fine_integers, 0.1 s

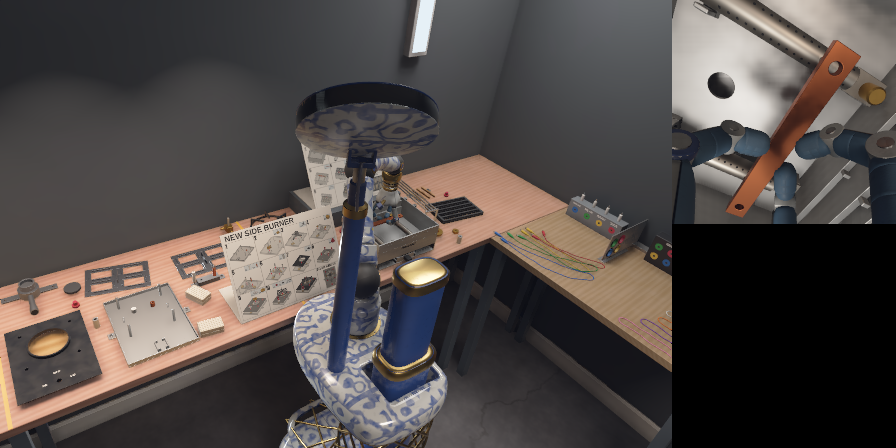R 417 -384 93, -1 0 -100, 100 1 -1, 21, tips 0 -21 132, 15 10 132, -15 10 132. Base. Camera -820 757 1202, 67 -49 -57, -54 -84 8
41740,-38377,9276,-21999,-22305,82,2123,0,-2068,13239,1483,963,13178,-1459,962,13172,0,0,0

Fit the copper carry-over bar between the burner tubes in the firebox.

41758,-38382,8752,-22051,-22358,13,636,0,-1836,13130,1321,770,13073,-1300,769,13067,0,4,2
